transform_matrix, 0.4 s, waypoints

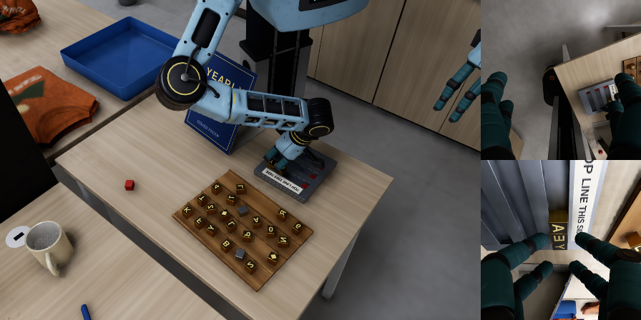R 247 -210 64, -39 -15 -91, 36 -93 -1, 28, tips 19 -22 131, 19 23 131, -19 17 130, -19 -17 130. L 511 38 361, 0 0 -100, 0 -100 0, 112, tips 19 66 131, 19 -66 131, -19 -66 131, -19 66 131. Base. Camera 811 -626 836, -59 32 -75, 47 88 0
right matrix: 0.846 0.365 -0.389 0.247 0.334 -0.931 -0.146 -0.210 -0.415 -0.006 -0.910 0.064; gripper: 0.028; thumb: 0.019 -0.022 0.131; index: 0.019 0.023 0.131; middle: -0.019 0.017 0.130; ring: -0.019 -0.017 0.130
left matrix: 1.000 0.000 -0.002 0.511 0.000 -1.000 0.002 0.038 -0.002 -0.002 -1.000 0.361; gripper: 0.112; thumb: 0.019 0.066 0.131; index: 0.019 -0.066 0.131; middle: -0.019 -0.066 0.131; ring: -0.019 0.066 0.131
base: 0.000 0.000 0.000

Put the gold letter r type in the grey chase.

right matrix: 0.886 -0.208 -0.415 0.296 -0.185 -0.978 0.094 -0.230 -0.425 -0.007 -0.905 0.075; gripper: 0.027; middle: -0.019 0.022 0.131; ring: -0.019 -0.021 0.131
left matrix: 1.000 0.000 -0.002 0.511 0.000 -1.000 0.002 0.038 -0.002 -0.002 -1.000 0.360
